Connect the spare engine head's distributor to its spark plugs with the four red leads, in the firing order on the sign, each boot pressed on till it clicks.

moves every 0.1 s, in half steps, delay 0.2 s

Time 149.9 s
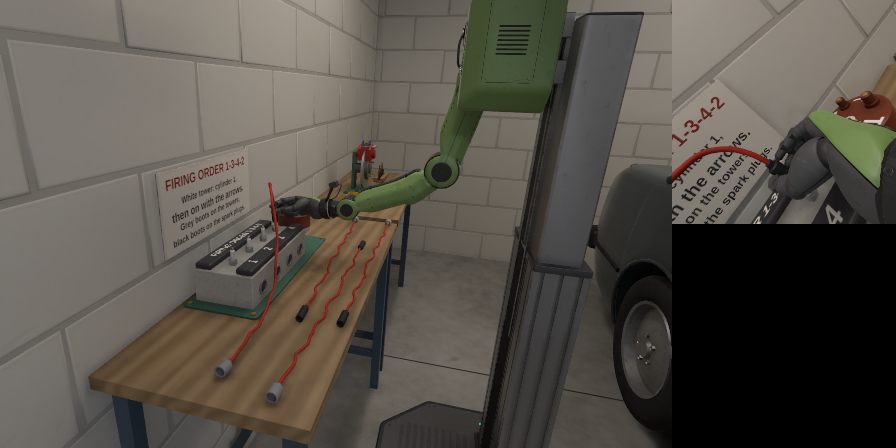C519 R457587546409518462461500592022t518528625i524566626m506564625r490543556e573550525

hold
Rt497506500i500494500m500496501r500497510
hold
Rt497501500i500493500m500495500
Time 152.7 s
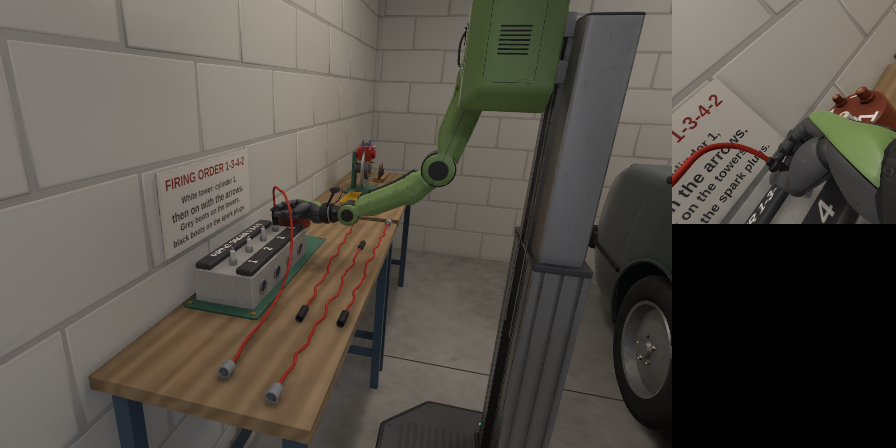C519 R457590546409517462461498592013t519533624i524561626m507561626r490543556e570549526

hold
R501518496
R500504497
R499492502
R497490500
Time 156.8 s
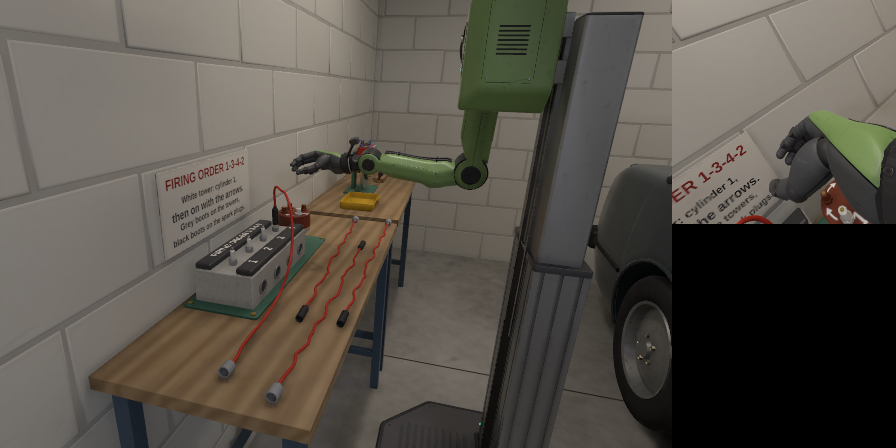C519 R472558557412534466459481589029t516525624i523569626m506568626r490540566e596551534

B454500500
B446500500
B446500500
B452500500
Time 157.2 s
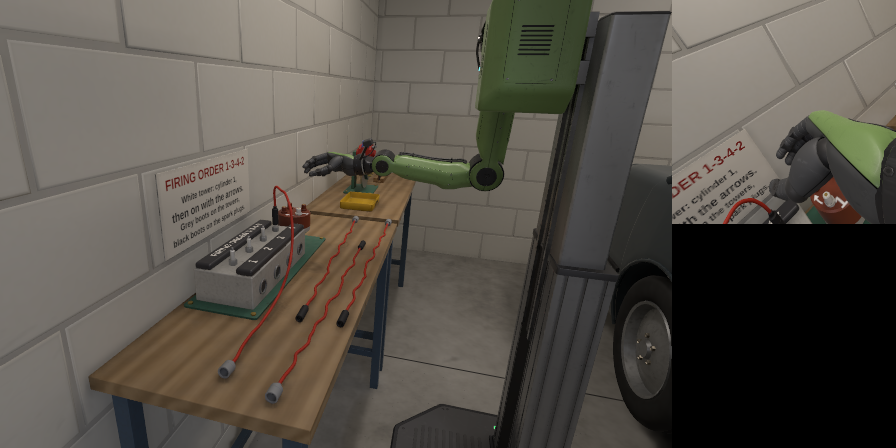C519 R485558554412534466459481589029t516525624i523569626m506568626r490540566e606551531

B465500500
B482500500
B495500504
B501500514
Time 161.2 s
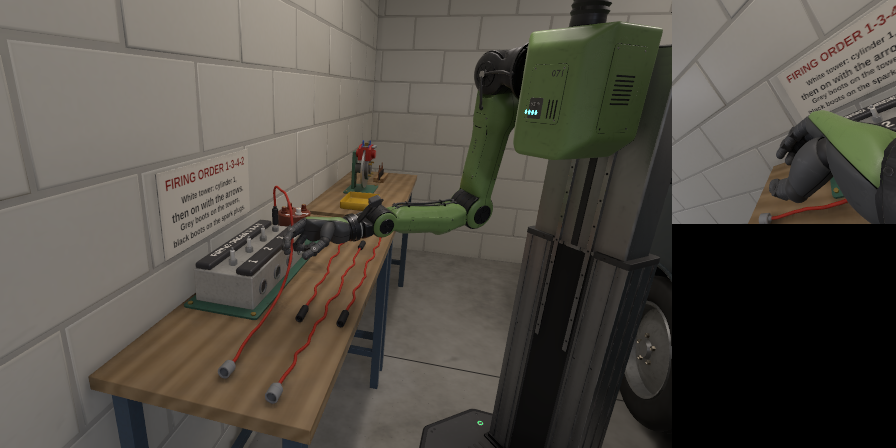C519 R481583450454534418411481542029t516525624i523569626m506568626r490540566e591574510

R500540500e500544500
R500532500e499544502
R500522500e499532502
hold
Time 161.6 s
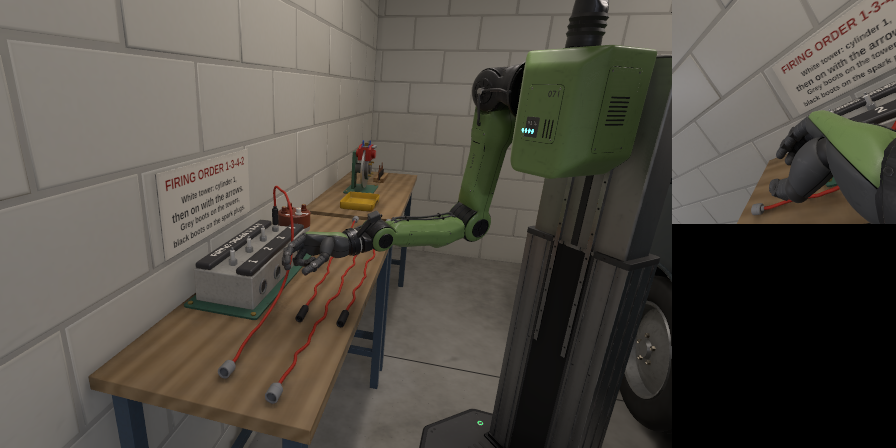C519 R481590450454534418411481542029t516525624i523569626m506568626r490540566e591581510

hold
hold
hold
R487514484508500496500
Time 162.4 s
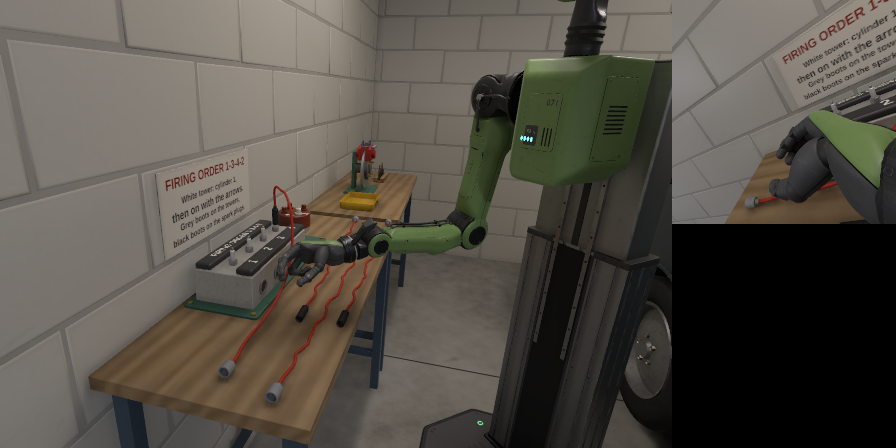C519 R477596446455541421411481541029t516525624i523569626m506568626r490540566e588585507

R457530441534488483500
R463526443531486484500
R466524446530484485500
R472526452526486487500
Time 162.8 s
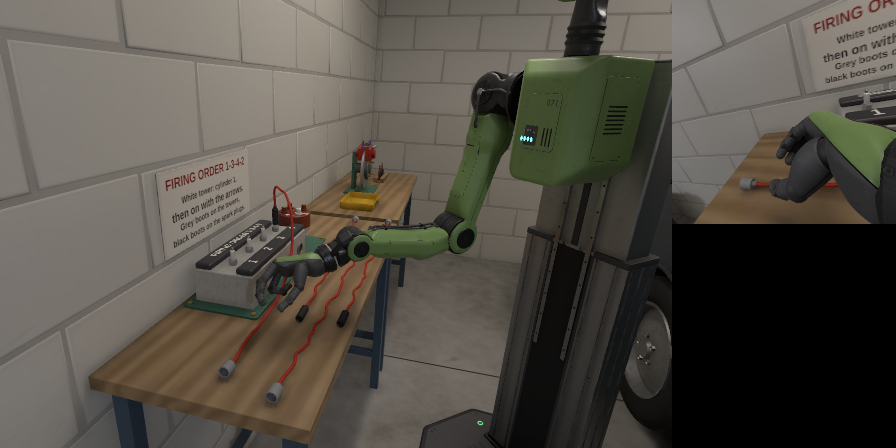C519 R467605432468565431406484529029t516525624i523569626m506568626r490540566e573582490

R474528459519488489500
R481528470512492491500
R488524480
R495516491503498500500
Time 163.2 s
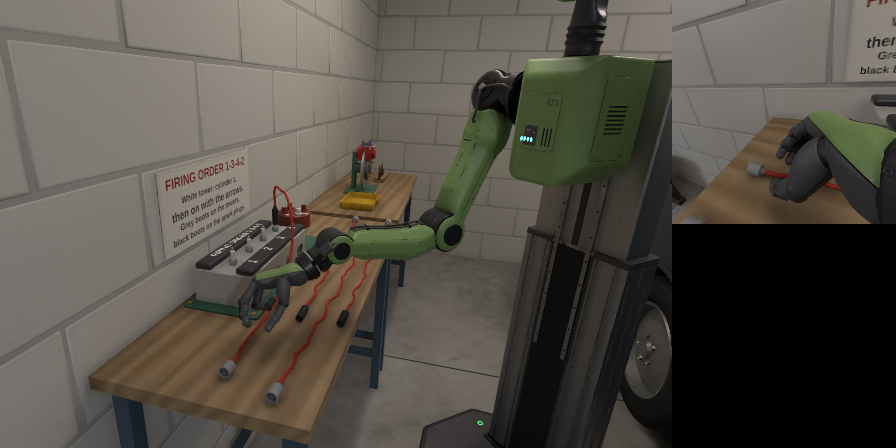C519 R462611423479577439402488518029t516525624i523569626m506568626r490540566e563577482

hold
hold
hold
R491502493498500499500t499498500i501502500m500503500
R481506482
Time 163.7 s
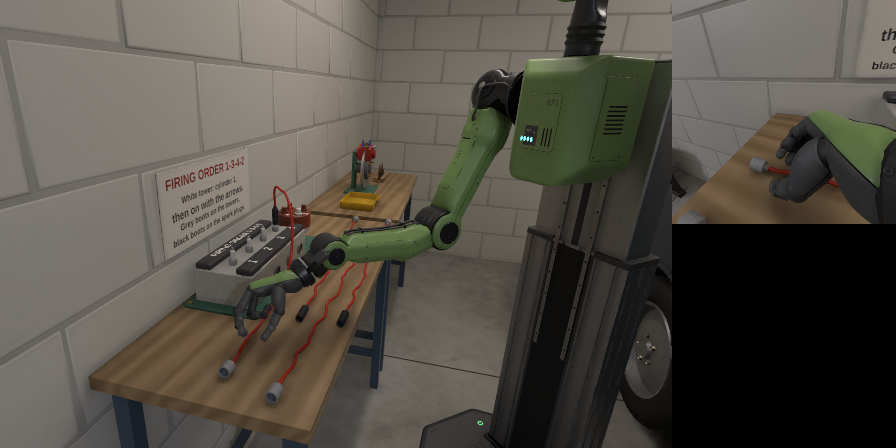C519 R462613422480577440402488517029t516525624i523569626m506568626r490540566e561576481

R471510472497500500500
R469514471497500500500t500499500
R471516472
R474518475498500499500
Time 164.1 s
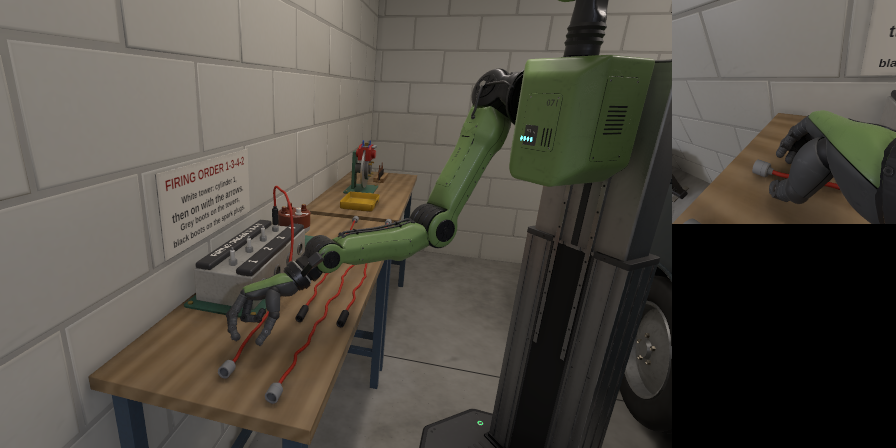C519 R458614418480576439402488517033t515523624i524571626m506571626r490540566e555572477

R479520478
R485520483
R490520490500500500500
R495518493
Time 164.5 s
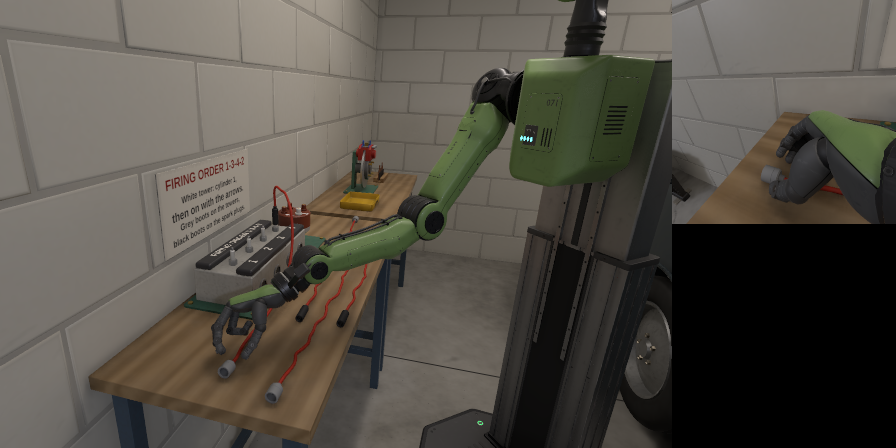C519 R453618413481576438402489517033t515523624i524571626m506571626r490540566e548566473

R497518498
R498516499
R500512500
R502510501
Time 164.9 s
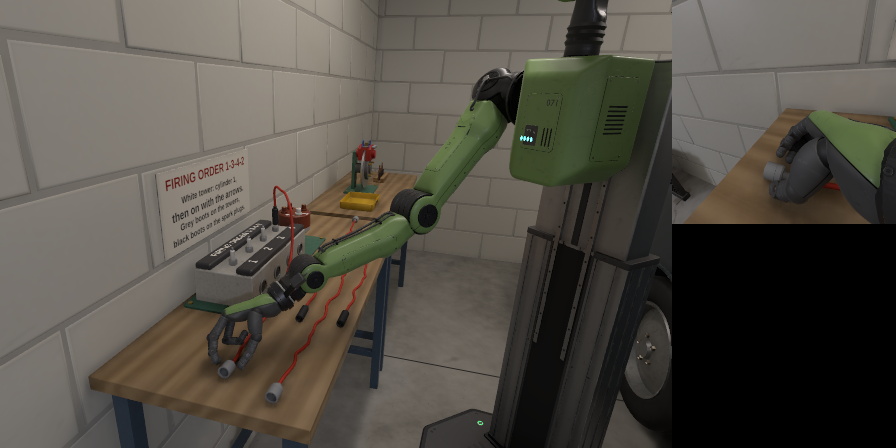C519 R452622412481576437402490517033t515523624i524571626m506571626r490540566e545563471

hold
R502506501501500498500
Rm500499499
hold
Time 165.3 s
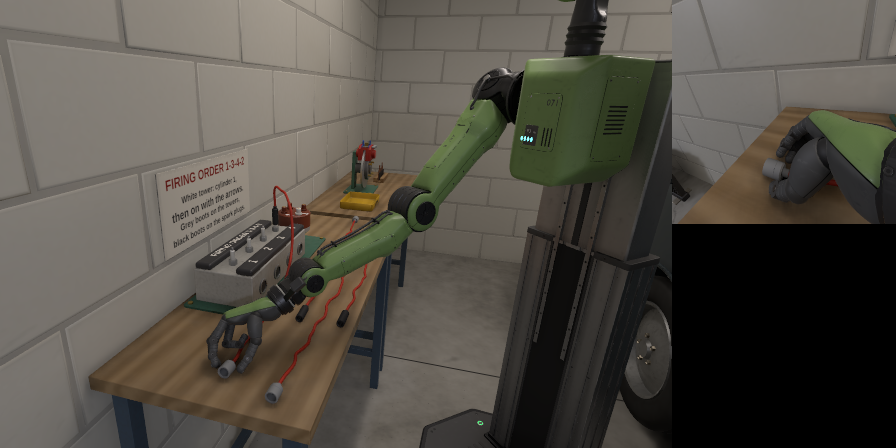C519 R452623412481576437402489517033t515523624i524571626m506571626r490540566e544562471

Rt500504500i500494500m500495500
Rt499505500i500493500
Ri500493500m500495500
Rt500505500i500493500m500494500
Rt500502500i500493500m499494500
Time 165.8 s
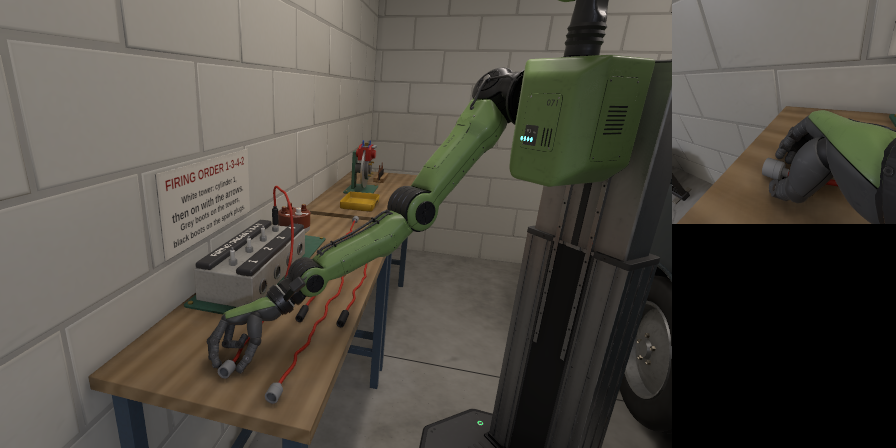C519 R451623412481576438402489517026t515527624i524565626m507569626r490540566e544562471

Rt500499500i499498500m499494500
Ri499499499m499493500
Rm500493499
Rm500492499
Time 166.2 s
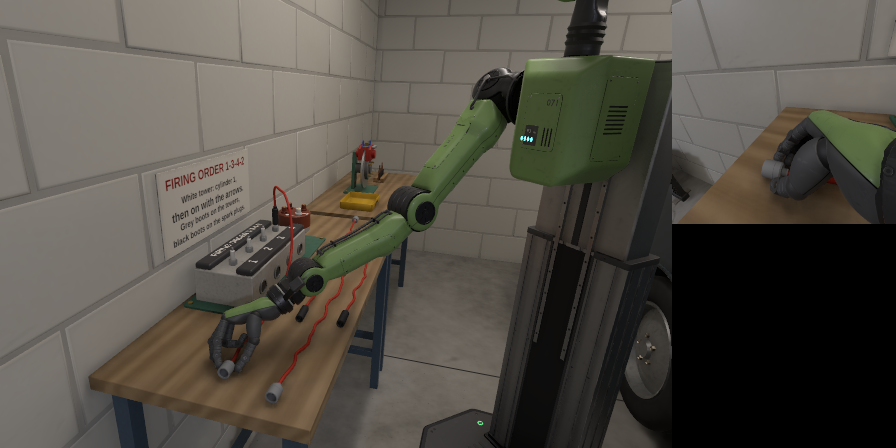C519 R451623412481576437402489517023t515526625i524562627m507566626r490540566e544562471

Rm500492499
Rt500501500m499493499
Rt500503500i500498500m499498499
R504508498t501514497i499494498m499494497r500500499
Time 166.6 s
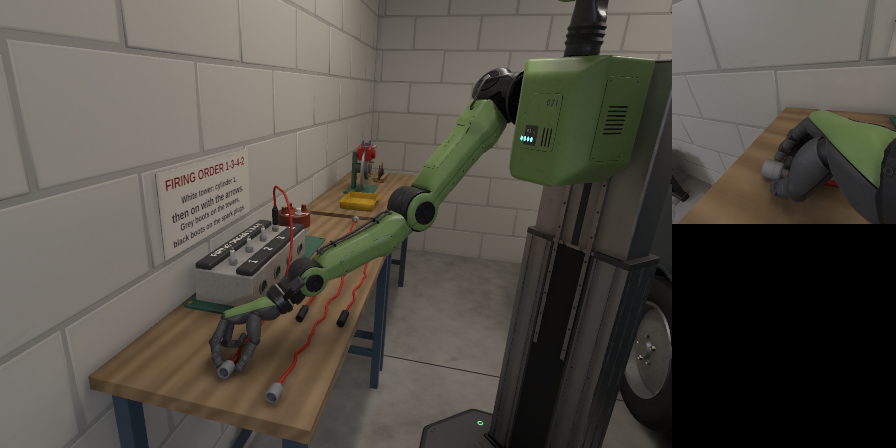C519 R451623412481576437402489517021t515525625i524562626m507561626r490540566e544562471

Rt502524492i498489496m499489494r500500497
Rt503530489i498485495m499485493
Rt503527490i497484494r500500497
Rr500500497
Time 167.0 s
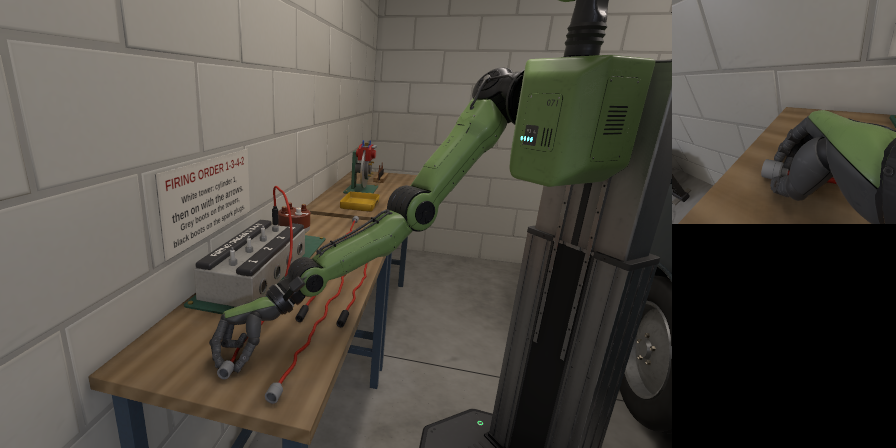C519 R451623412481576437402489517016t515529624i524561626m507558625r490540565e544562471

Rt504526490i497484494m498485493
Rr500500497
hold
Rr500501497
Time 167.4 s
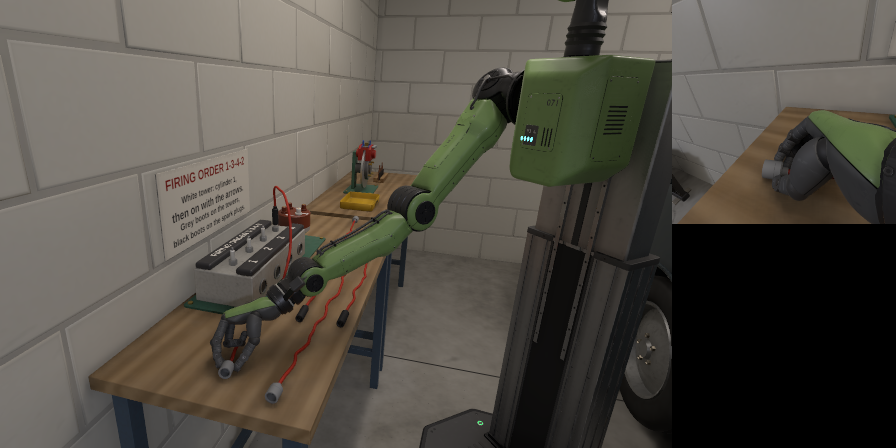C519 R451623412481576437402489517015t514530624i524561626m507559626r490540561e544562471

Rt505527490m499485493r500501497
hold
hold
Ri496483494r500501499
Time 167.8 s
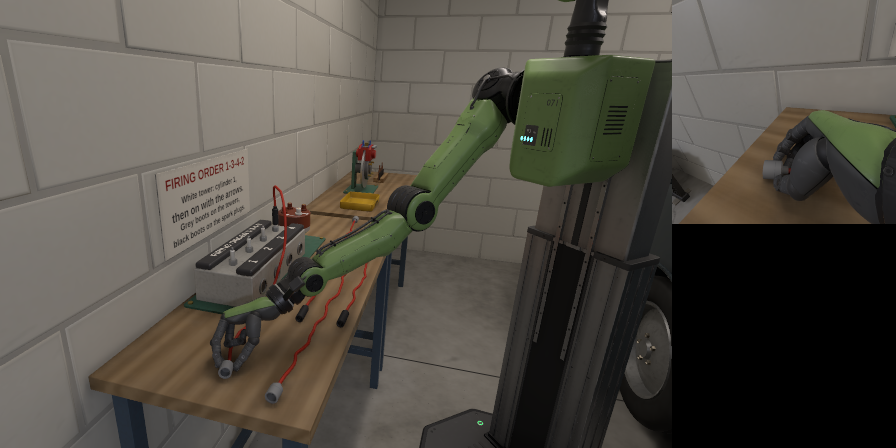C519 R451623412481576437402489517013t512532623i525561626m506557625r490541558e544562471

hold
hold
hold
hold
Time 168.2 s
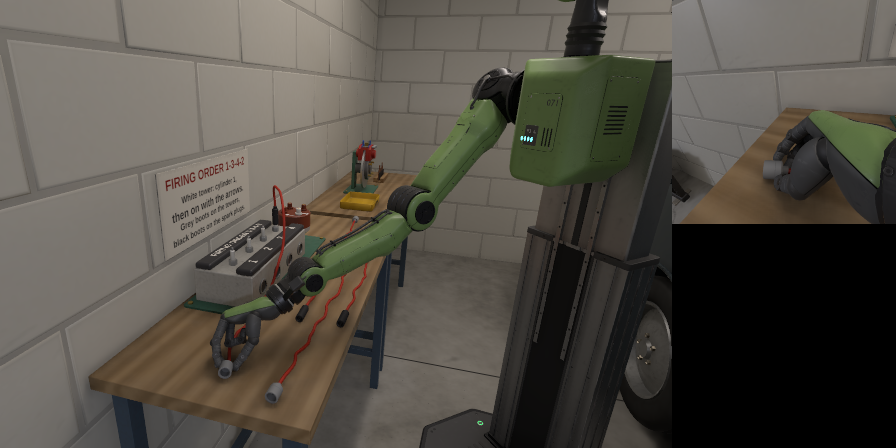C519 R451623412481576437402489517012t512532623i525561626m505557626r490542556e544562471

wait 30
R500494500501500498500
R497478500
R495460503503498502500t505525491i496484494r500501499
R497448510505498504500t505520494i496487496m500489495
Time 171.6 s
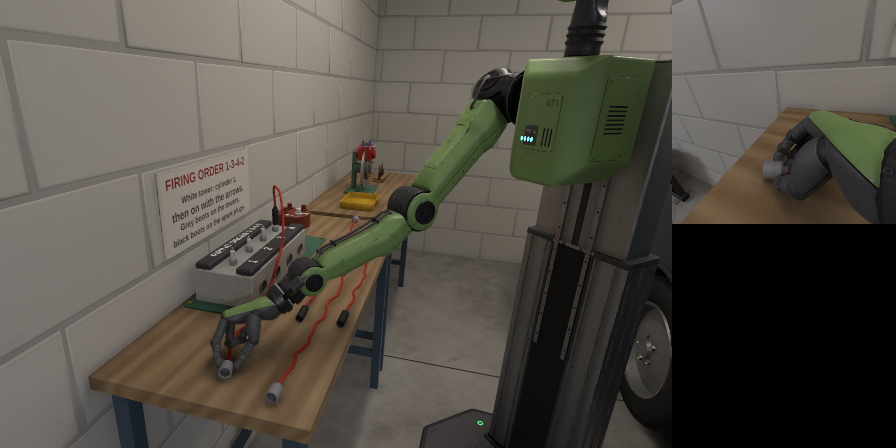C519 R451622412481576438402489516012t512532624i525561626m505556625r490542556e545563471

R501442524506498505500
R507442536511496506500
R513444548515496507500t504524492i497484495m500488494
R518444555518494506500t504527490i497483494m500487493
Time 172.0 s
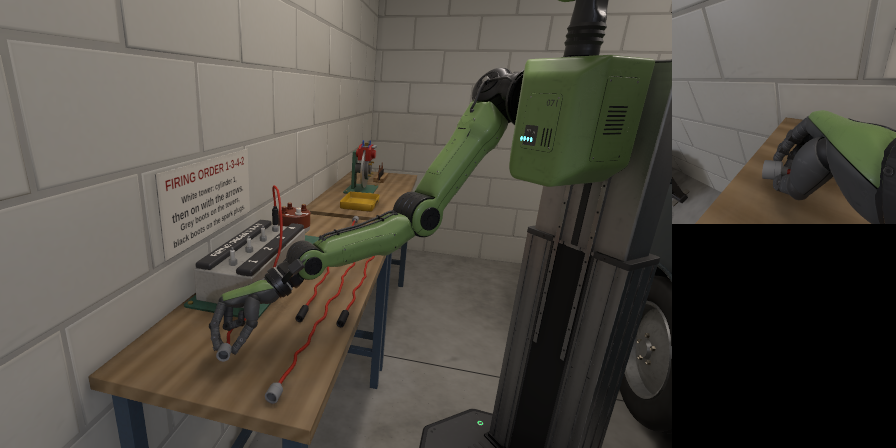C519 R451613414480577440402487515012t513531624i525561626m505555625r490543555e548567474

R523444564521494509500t505530488i497481493m500486492
R527444572524494509500i496482493
R532444582525494510500
R536442587530492511500m502487493
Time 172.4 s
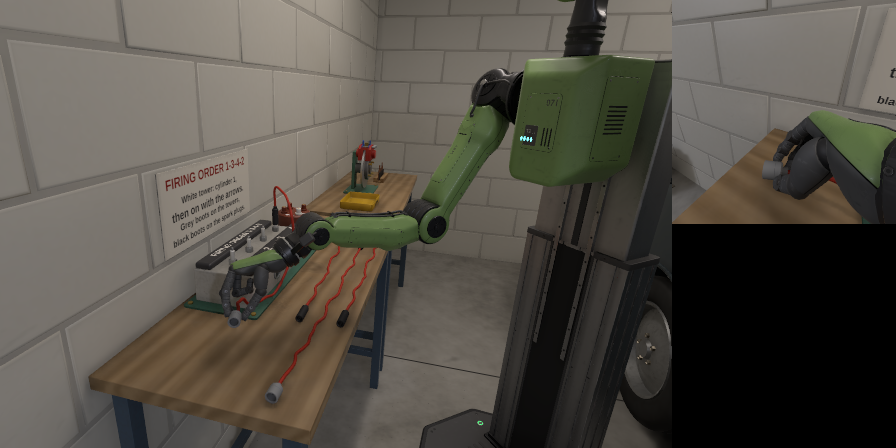C519 R454601426478583449402480509012t512531624i525560626m504554625r490543555e555573481

R538444588533492510500
R538444588533494510500
R536444590534494509500
R533444590534494509500
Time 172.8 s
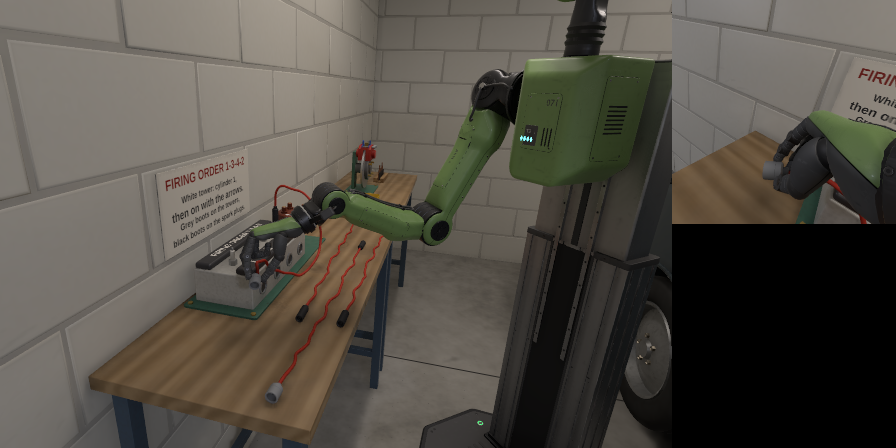C519 R461590444474590466404472500011t512531624i524560626m503554625r490543555e560578493

R531444590535496507500
R528444591537498508500
R522442591538498507500
R518444593538500507500
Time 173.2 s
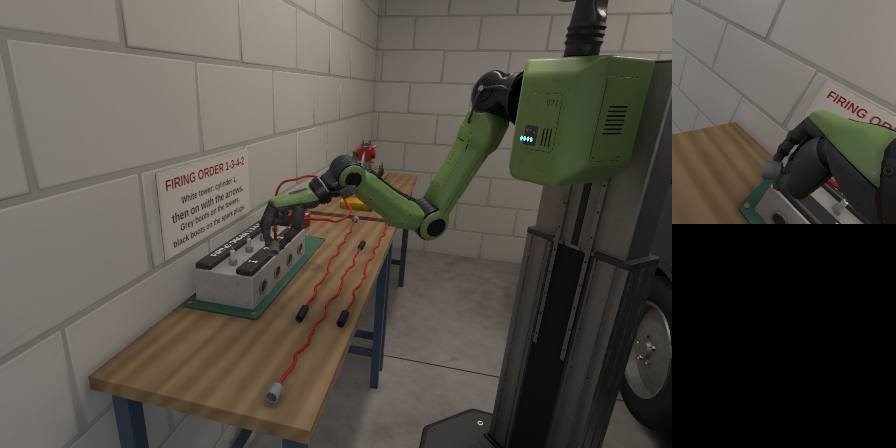C519 R468579464469594487406467489011t513531624i524560626m504554625r490543555e561578506

R515444594538504507500
R514446595536506506500
R511446595538508504500
R507448597538510504500t505527490i497483494m502488494
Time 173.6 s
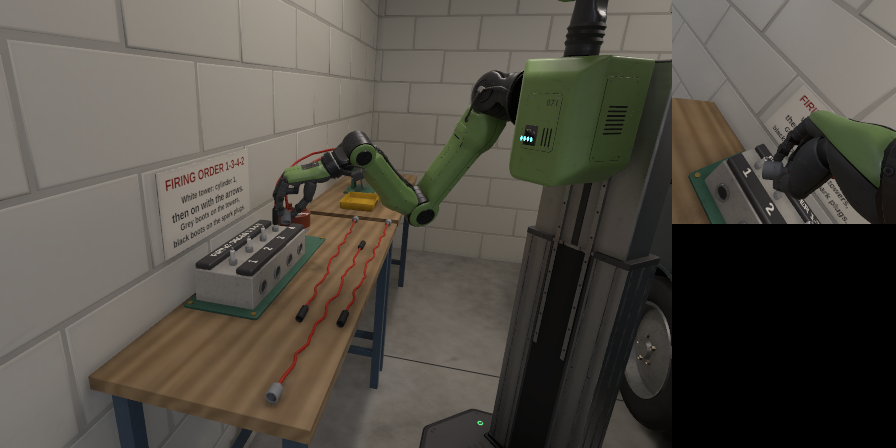C519 R472566486463592515408466479011t513531624i524560626m504554625r490543555e557572527

R504452598536512503500t504523493i497486495m502491496
R504456602536514503500m501490495
R502460604533516503500i496485495
R498464606533518503500
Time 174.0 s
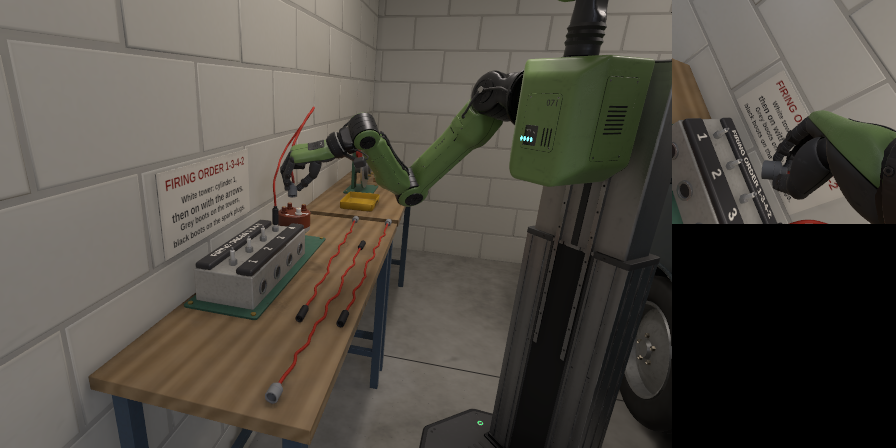C519 R474556505462585537408469478012t514530624i526560627m507554626r490543555e554564539

R495474606532518502500
R491482608533518500500
R489496608531516499500
R486510608528514499500
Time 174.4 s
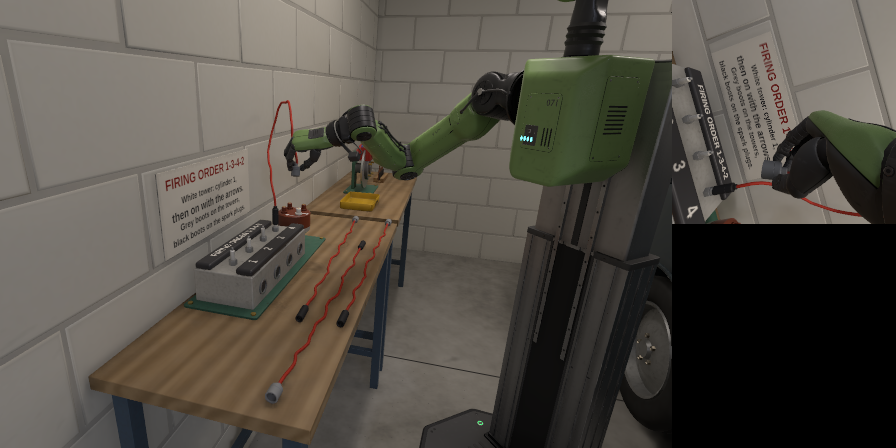C519 R474549527466572560406472482012t513530625i525560627m506554626r490543555e554548557

R483526606526510500500
R480540604522506497500t504527491i496483494m499488494
R477554597518500494500t504529489i496482493m499486493
R475564590515494491500t505532487i495481492m499485492
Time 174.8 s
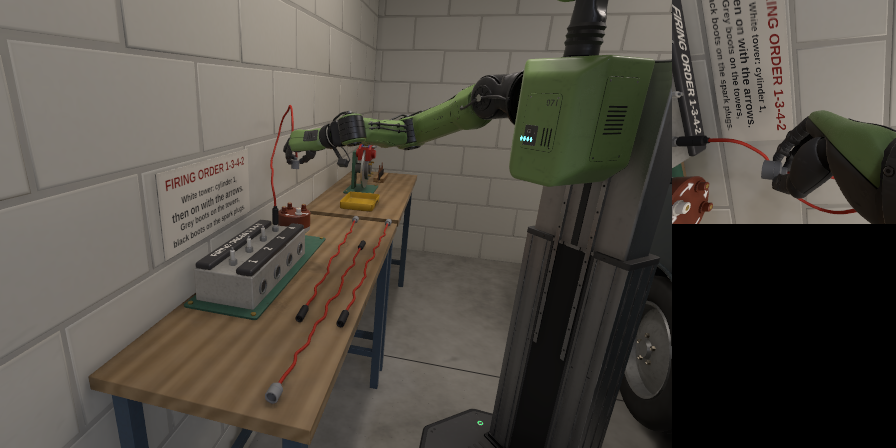C519 R471550550473558577404475485012t513530625i525560627m506554626r490543555e557527572

R477572581507490488500
R480578574501488486500i495481493
R486580566495486483500e494482498
R491572554491484485500e496490499
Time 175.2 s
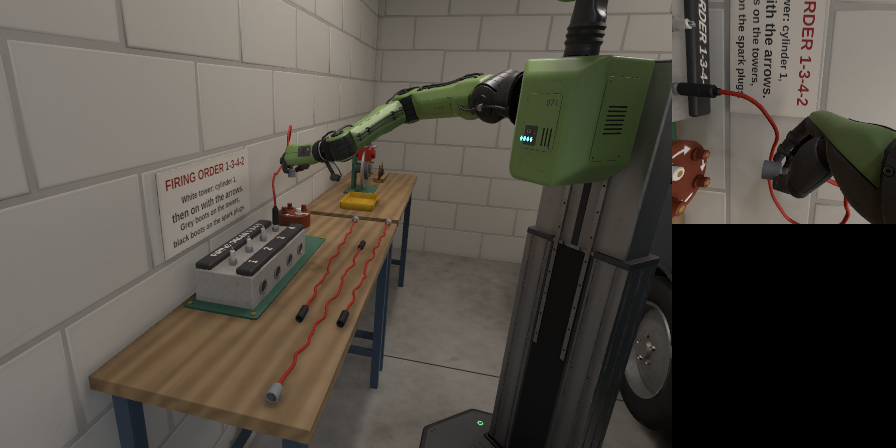C519 R466562570474551582404482480011t513531625i524560627m507554626r490543555e556509575

R495562539488486486500e485478493
R499550524486488489500e487480494
R499534512487488490500
R499524504489492494500t503529489i497480493m497486492
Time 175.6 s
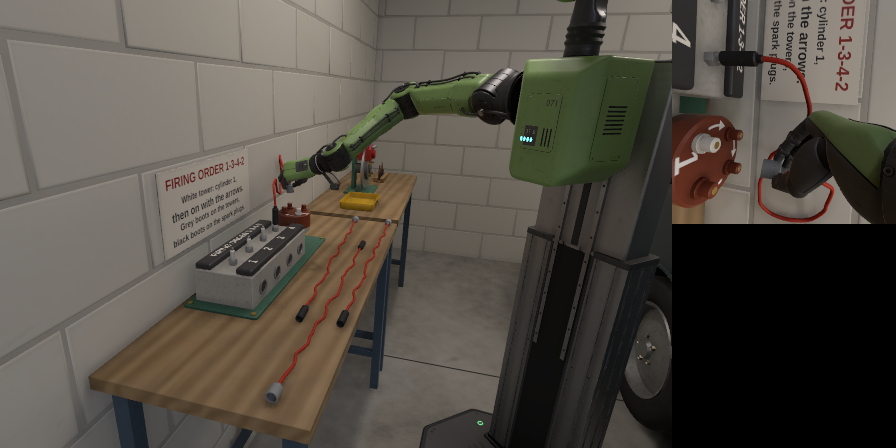C519 R463577581472558576405491471011t514531625i524561627m508554626r490543555e555505575

R500512503494494498500t503524492i497483494m497488494
Rt503524492e502504501
Rt504521494i496486495m501489495e494494498
Rt504518495i497488496m501491496e487486494
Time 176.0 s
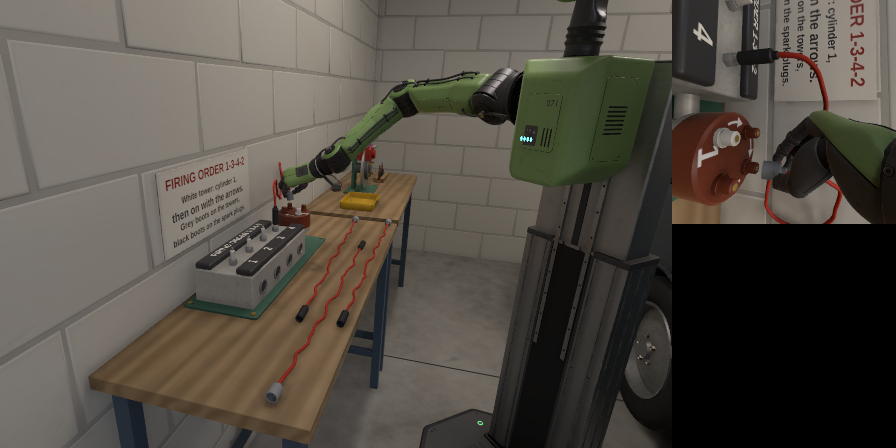C519 R463583583470565570406494466011t513531625i526560627m505554626r490543555e555506575

Re487486494
Rt503522493i497486495m499490494e487484494
R500500500t503524493m499489494e487484494
Re487484494
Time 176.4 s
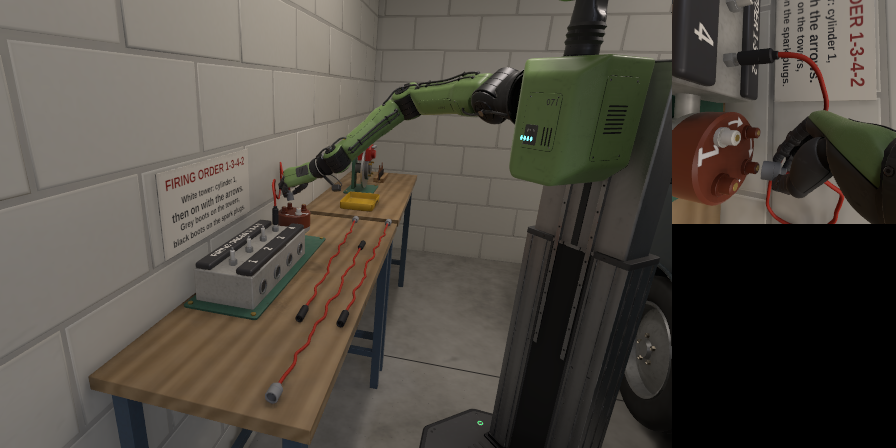C519 R463583583470565570406494465013t513529625i524560627m506554627r490543555e556507575

R500498500503498500500t504526491i497484494m500488493
R498496499508496499500
R497494498514494498500
R495494496514494498500
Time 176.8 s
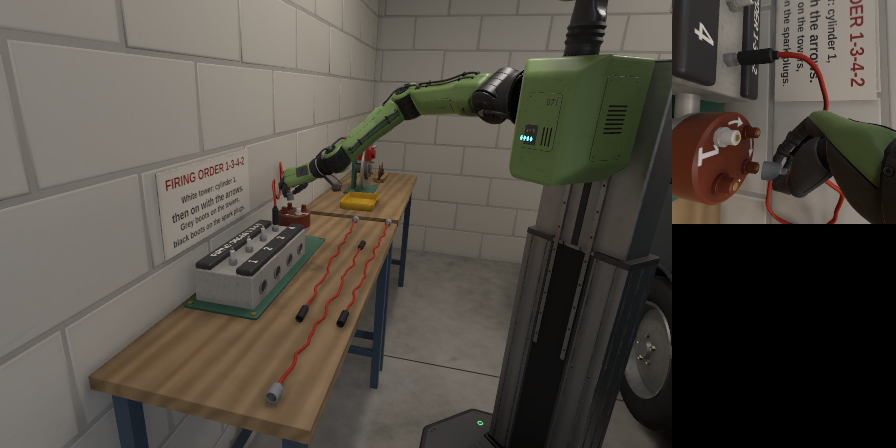C519 R463583583469564570407494465012t513530625i525559627m506554627r490543555e556507575

R496496499511496499500
R497502500507502501500
R497504498504504501500
R498504496
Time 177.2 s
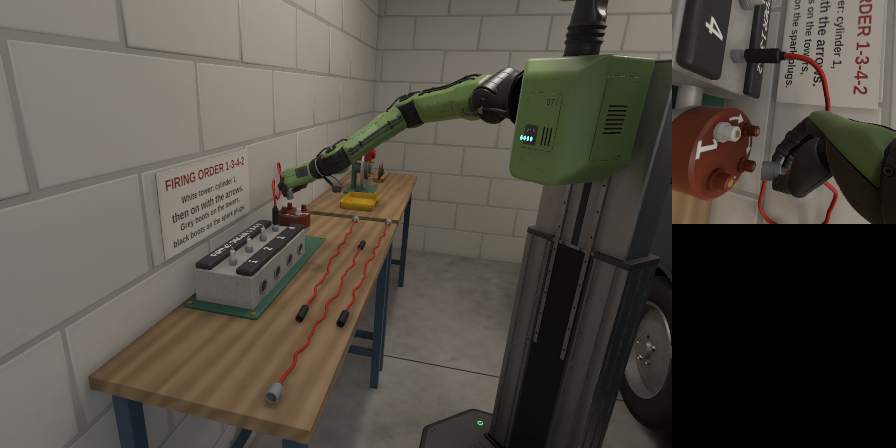C519 R462582583467558574408498461012t513530625i527559627m508554627r490543555e560514576

hold
hold
hold
hold
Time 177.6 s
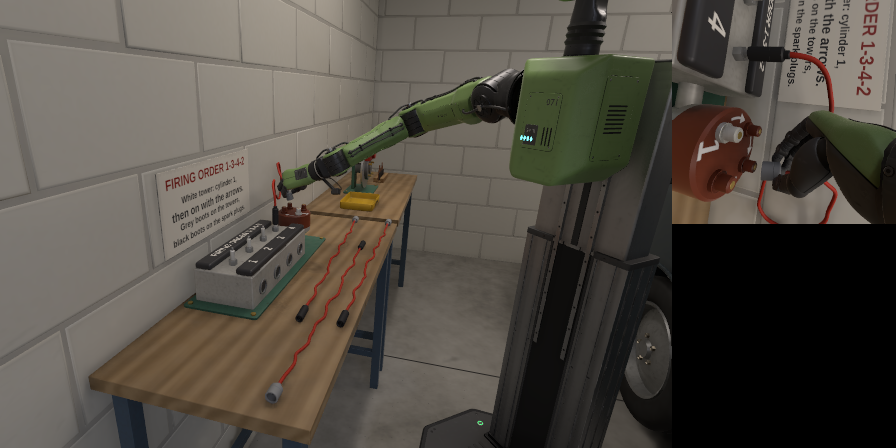C519 R462583583468557576407498463012t513530625i527559627m508554627r490543555e562521576

hold
hold
R500498497
hold
R500498500
R500498500
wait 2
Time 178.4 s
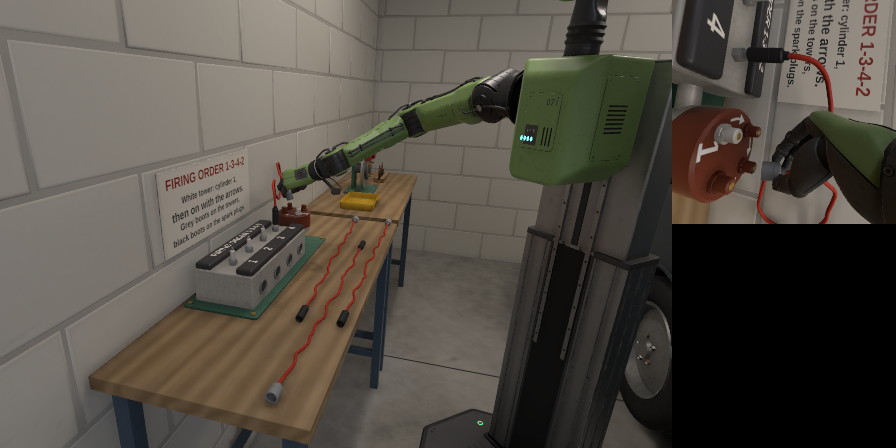C519 R462582583468557576407498463012t513530625i527559627m508554627r490543555e562520576

hold
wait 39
R499500502498510503500
R498502503496518505500
R497506500498516503500
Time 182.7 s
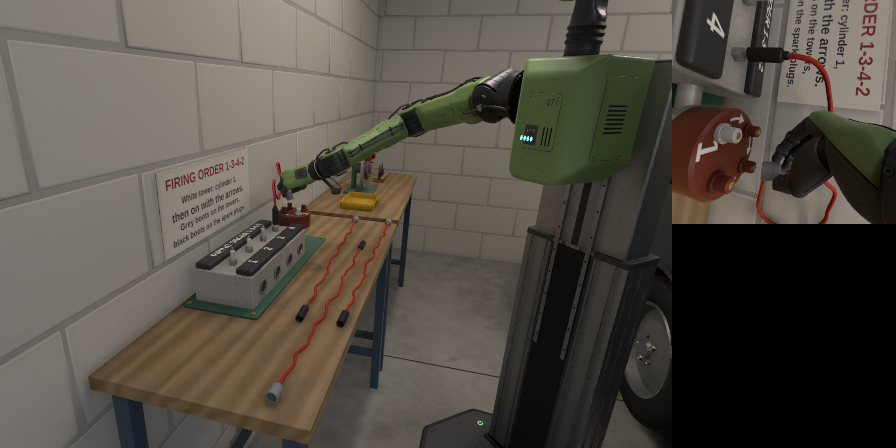C519 R462582583469557576407498463012t513530625i527559627m508554627r490543555e562522575

R496506499500508500500
R498508499
R500510500498500499500
R500514500
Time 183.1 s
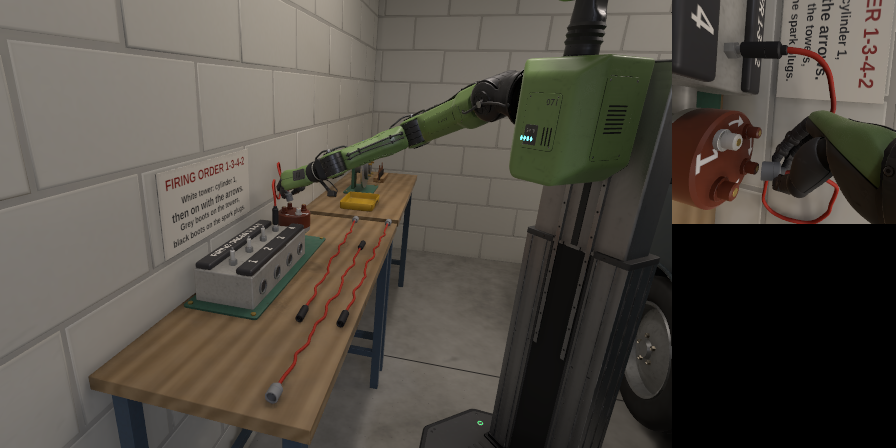C519 R462584583475558578404496472012t513530625i527559627m508554627r490543555e563531573

R500516500498498499500
Rt505529490i495484494m497486493
R503506500t505531488i494482493m497485492
Rt506534487i494481493m498483491
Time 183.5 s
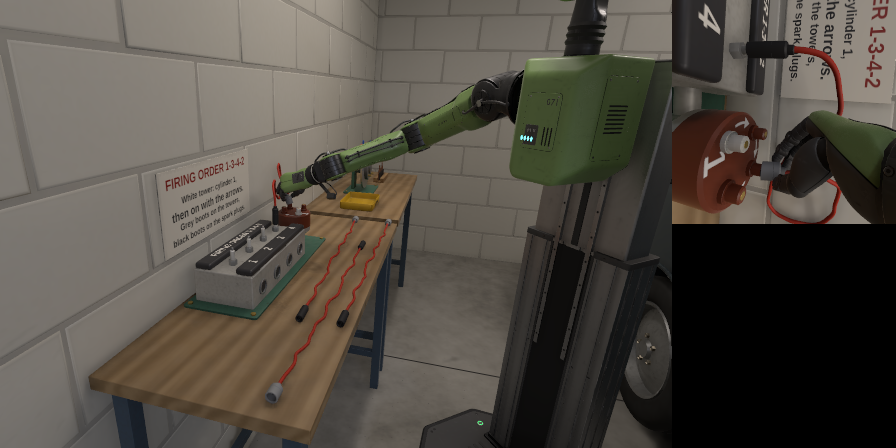C519 R461586583475559577404496472011t513530625i527559627m508554626r490543555e564533572

Rt506531488i495482493m500485491
Rt506528490i496484494m503487493
Rt507531488i495482493m500486492
R504506498501500498500t505535486i493481492m496484491
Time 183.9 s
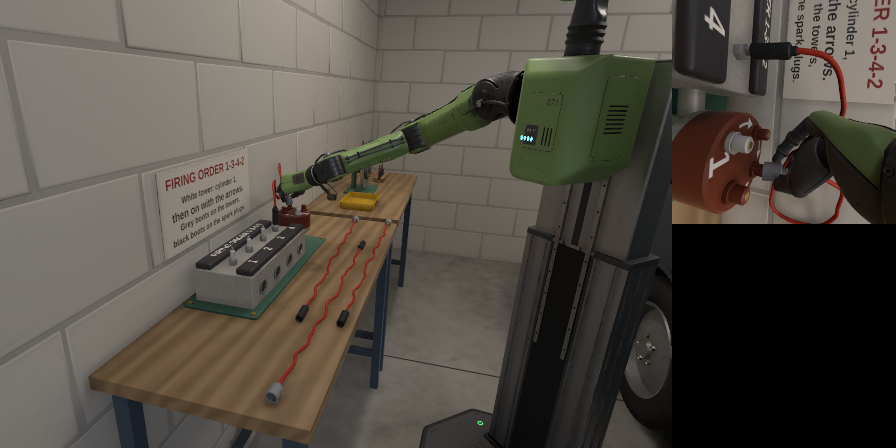C519 R462587583475559577404496471011t511530625i526558627m505553626r490543555e564533572

R505502497t506533488i494481493m498484492
R506500499501502498500t507533487
Rt506534486i496479492m499484491
R504504498m499483490
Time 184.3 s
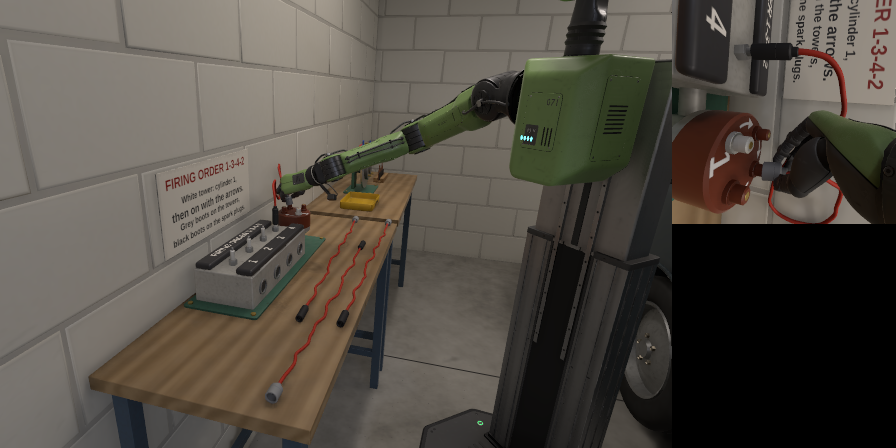C519 R462587583475558577404497471011t512530625i524559627m506553626r490543555e564533572

Rt505534486
hold
hold
hold
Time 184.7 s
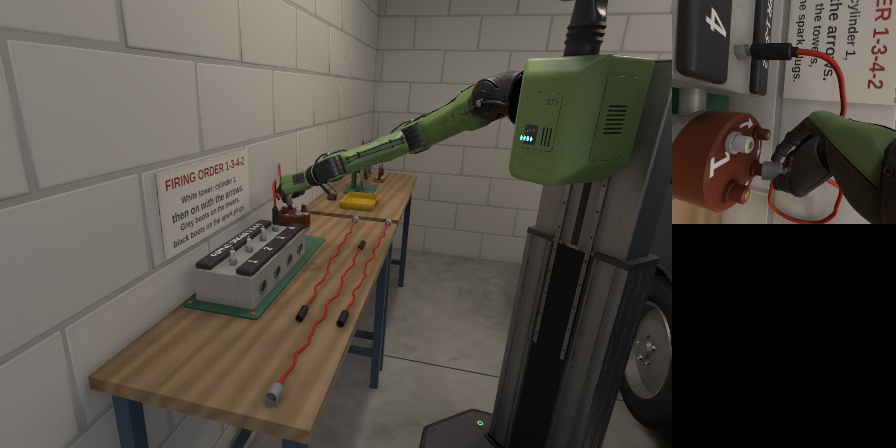C519 R462587582476558577404497472010t512531625i527559627m504553626r490543555e564533572

R503508500
R503512500500498497500
R504518501
R504522501500496497500
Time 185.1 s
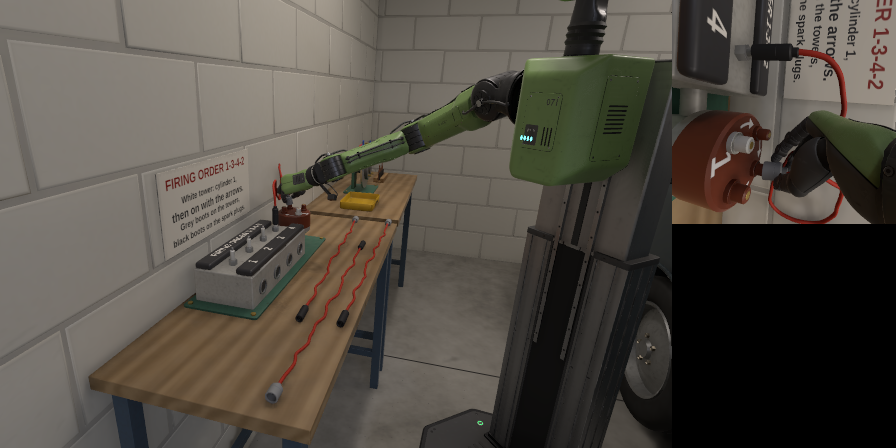C519 R462587582476559577404497472010t512531625i528558627m504553626r490543555e564534572

hold
hold
hold
R503508502498504499500i493481492m501484491
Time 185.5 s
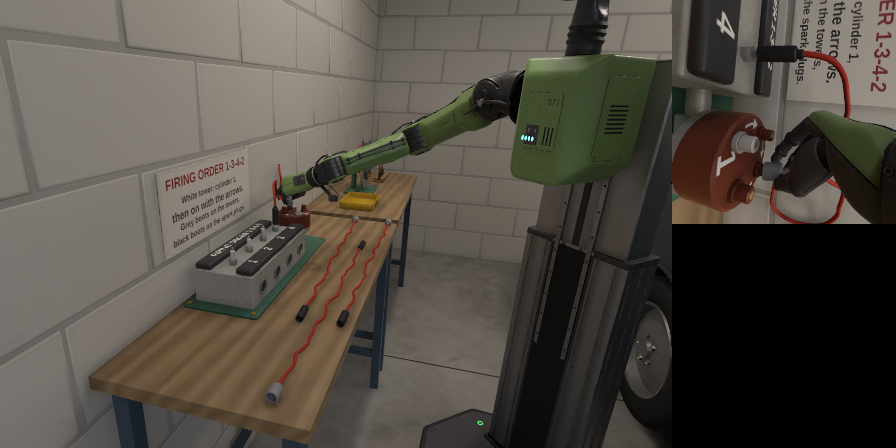C519 R462588582474558577405498470010t511531625i528558627m503553626r490543555e564534572

R503500502t506525491i494487495m502490494r500499503
R502500501500504500500t504508497i496499498m501504498r500497506
Rt502496499i496510499m500514499r500498506
R503502500505498497500t501494499i498509498m500515499r500499506
